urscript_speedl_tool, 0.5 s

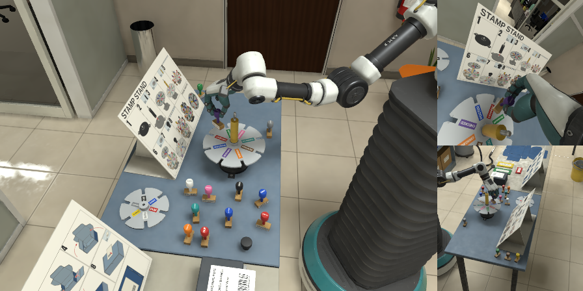R -13 674 821, 0 100 0, -81 0 59, 15, tips 15 33 123, 23 62 125, 6 63 125, -10 43 56, -22 42 51. Base. Camera 888, -1 71 71, 100 1 0

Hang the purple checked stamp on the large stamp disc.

speedl(in_tool([0.197, -0.108, 0.067, -0.01, 0.00, -0.45]), a=5)
rq_move(255)
set_thumb([-0.002, -0.002, 0.000])
set_index([0.000, 0.000, 0.000])
set_middle([0.001, -0.002, -0.001])
set_ring([0.000, 0.000, 0.000])
set_little([0.000, 0.000, 0.000])
set_base([0.000, 0.000, 0.000])
